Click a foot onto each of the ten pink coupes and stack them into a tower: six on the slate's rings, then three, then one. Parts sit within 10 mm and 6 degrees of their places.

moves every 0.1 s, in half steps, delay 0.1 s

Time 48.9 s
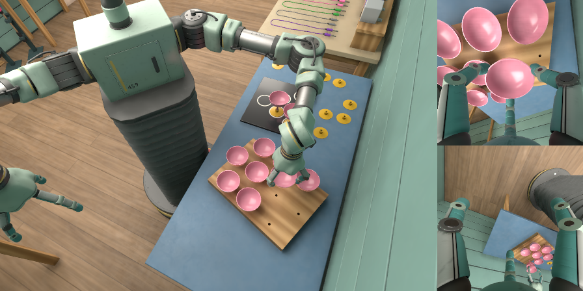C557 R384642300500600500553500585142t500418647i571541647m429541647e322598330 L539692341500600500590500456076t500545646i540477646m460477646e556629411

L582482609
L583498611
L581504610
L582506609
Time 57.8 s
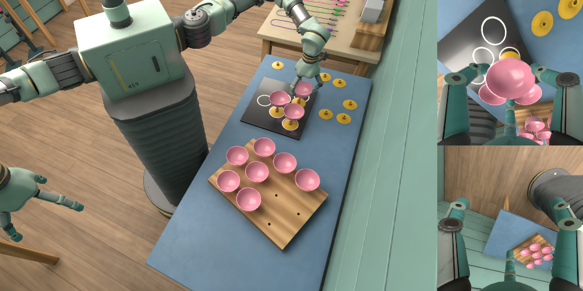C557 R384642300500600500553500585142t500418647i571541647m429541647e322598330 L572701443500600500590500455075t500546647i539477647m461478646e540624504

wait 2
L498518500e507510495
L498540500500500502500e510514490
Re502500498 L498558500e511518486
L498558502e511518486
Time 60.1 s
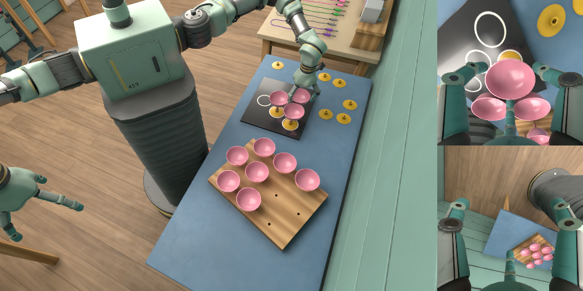C557 R384642300500600500553500585142t500418647i571541647m429541647e322598330 L572713443499600500590500456087t500551647i545474647m456475647e542627502

L498464502m497498500
L498446491
L496436475
L492444446
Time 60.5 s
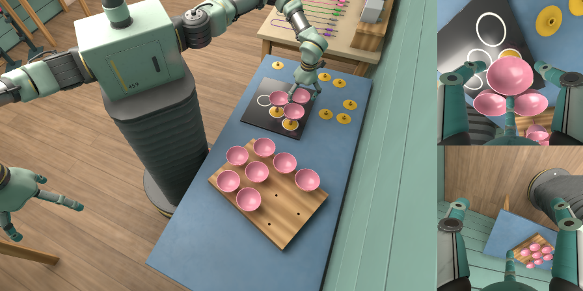C557 R384642300500600500553500585142t500418647i571541647m429541647e322598330 L572707443499600499590500456093t500555647i547472647m453473647e542626502

L490464413
L486486386
L487500372
L486504365
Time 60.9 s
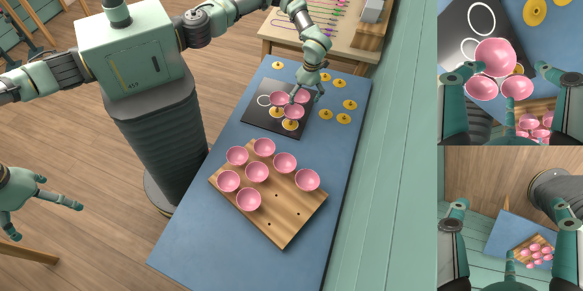C557 R384642300500600500553500585142t500418647i571541647m429541647e322598330 L571702431499600500590500455093t500555647i547472647m453473647e547626495

L486504365
L484504367
L483504369
L484504367e536506368
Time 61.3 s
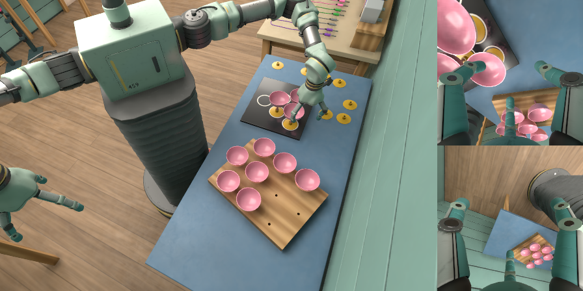C557 R384642300500600500553500585142t500418647i571541647m429541647e322598330 L569703406499600500590501456093t500555647i547472647m453473647e558628471

L484504367e529502365
L484502365
L484504367
L484502367
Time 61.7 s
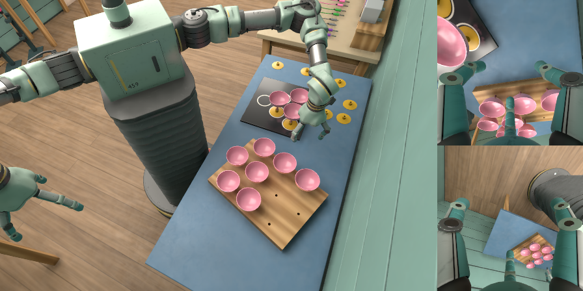C557 R384642300500600500553500585142t500418647i571541647m429541647e322598330 L566705384499600500590501456093t500555647i547472647m453473647e562628450

L486504367
L486504367
L485504369
L485502383
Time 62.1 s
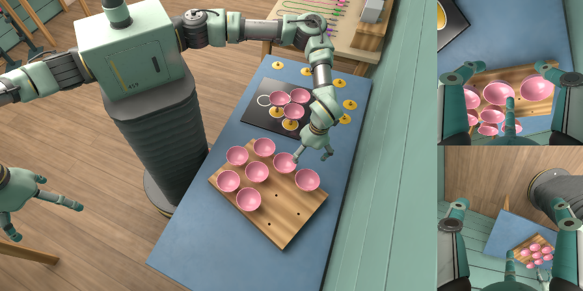C557 R384642300500600500553500585142t500418647i571541647m429541647e322598330 L564706362499600500590501456093t500555647i547472647m453473647e560630428

L489502406
L491500437500500498500
L496498467
hold
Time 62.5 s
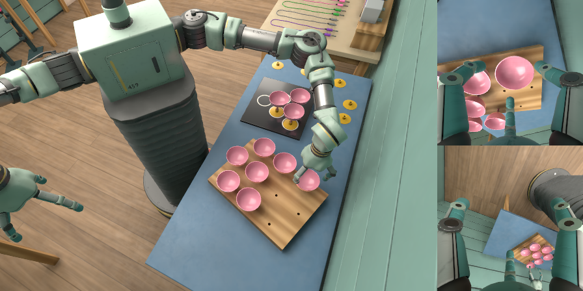C557 R384642300500600500553500585142t500418647i571541647m429541647e322598330 L562706346499600501590501455093t500555647i547472647m453473647e557631415

hold
L500498502
hold
hold
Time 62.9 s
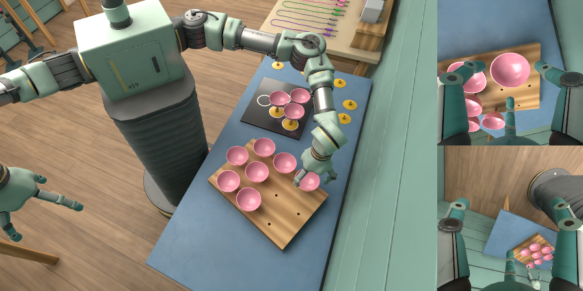C557 R384642300500600500553500585142t500418647i571541647m429541647e322598330 L562706345500600500590500455093t500555647i547472647m453473647e557631414

L498514502
L498530502
L499544504
L499544504
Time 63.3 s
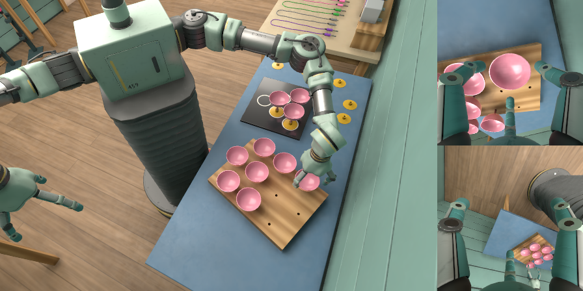C557 R384642300500600500553500585142t500418647i571541647m429541647e322598330 L562709345500600501590500455093t500555647i547472647m453473647e556632414

L500530502
hold
hold
Lt500495500i497502500m503502500
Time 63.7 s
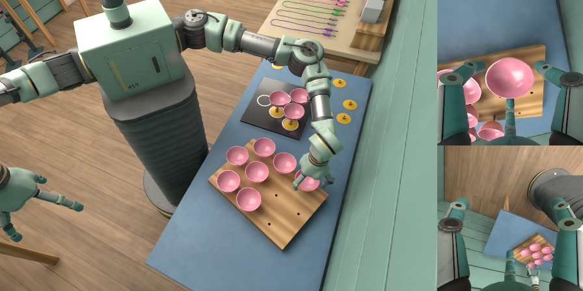C557 R384642300500600500553500585142t500418647i571541647m429541647e322598330 L562715345500600500590500455093t500555647i547472647m453473647e556635413

Lt500489500i490506500m510505500
Lt500496500i496503500m505502500
Lt500498500m501501500
Lt500498500i497502500m502502500
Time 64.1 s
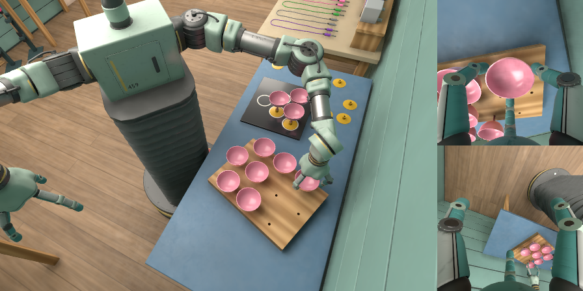C557 R384642300500600500553500585142t500418647i571541647m429541647e322598330 L562715345500600500590500455080t500548647i542476647m458476647e556635413

Lt500492499i490506498m510506498
Lt500487498i483510497m517509497
Lt500486498i482510496m518510496
L499492504
L499474504
L499450504
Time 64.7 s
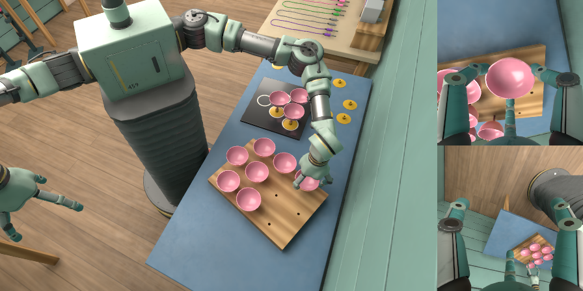C557 R384642300500600500553500585142t500418647i571541647m429541647e322598330 L562714345500600500590500455075t500546646i540477646m460477646e556635413

L501428508498502500500
L507418520500506500500
L521430551500512500500
L536452582500518500500
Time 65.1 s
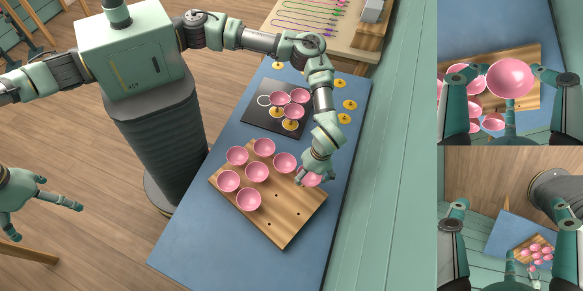C557 R384642300500600500553500585142t500418647i571541647m429541647e322598330 L563704347500600500589500454075t500546646i540477646m460477646e558629417

L551476611500522500500
L556488626500524500500
L559492633500524500500
L559494633500524500500
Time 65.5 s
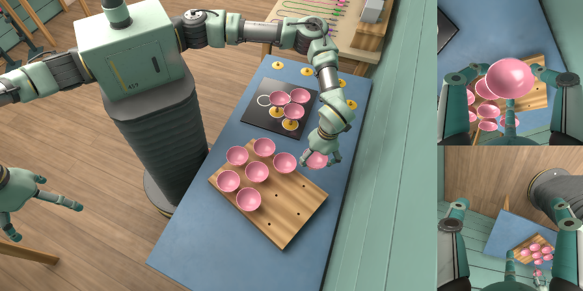C557 R384642300500600500553500585142t500418647i571541647m429541647e321598330 L571699364500600500582500443075t500546646i540477646m460477646e562626436

L557494632500524500500
L557494632500524500500
L557494632502522500500
L559494633502522500500
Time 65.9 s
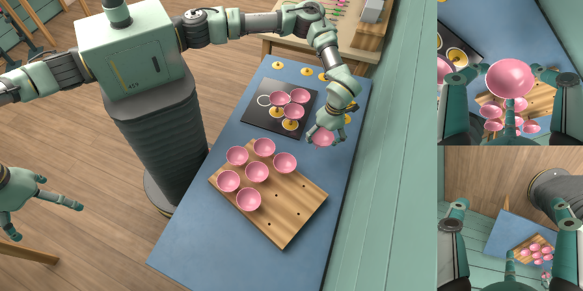C557 R384642300500600500553500585142t500418647i571541647m429541647e322598330 L581699386500600499574500433075t500546646i540477646m460477646e562626455

L559494633502522500500
L559494633500524500500
L557494632500524500500
L557494632500524500500
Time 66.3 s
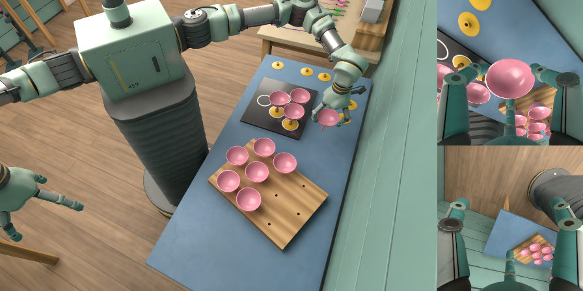C557 R384642300500600500553500585142t500418647i571541647m429541647e322598330 L591698407500600500565500424075t500546646i540477646m460477646e558627471

L557494632502524498500
L556494628502524498500
L547494608500520498500
L535494586500516500500e484506532
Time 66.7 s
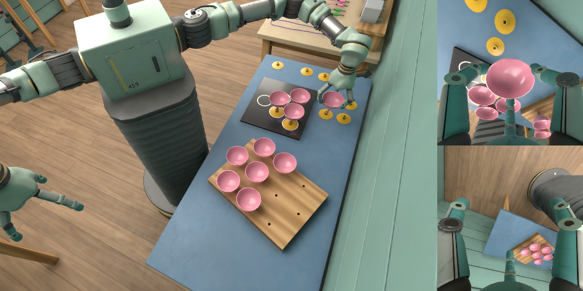C557 R384642300500600500553500585142t500418647i571541647m429541647e322598330 L600698426500600500555500417075t500546646i540477646m460477646e555627480

L519496552
L507496526
hold
hold
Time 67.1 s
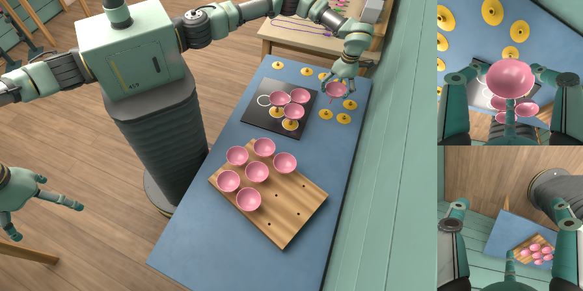C557 R384642300500600500553500585142t500418647i571541647m429541647e322598330 L605698437500600500549500413075t500546646i540477646m460477646e553628484

L498496500
hold
Li484511496
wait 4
L498520500500500498500
L498544498503500496500
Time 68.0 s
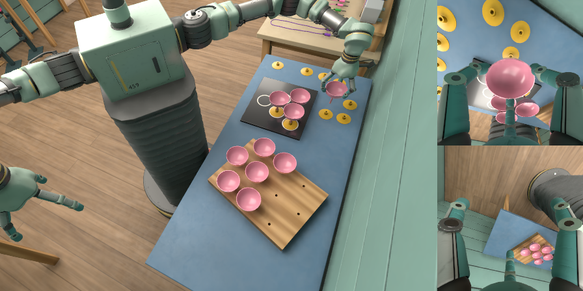C557 R384642300500600500553500585142t500418647i571541647m429541647e322598330 L605698437500600500549500413075t500546646i540477646m460477646e553628484

L498562498
L498564498503500496500
L498550500
L498536502
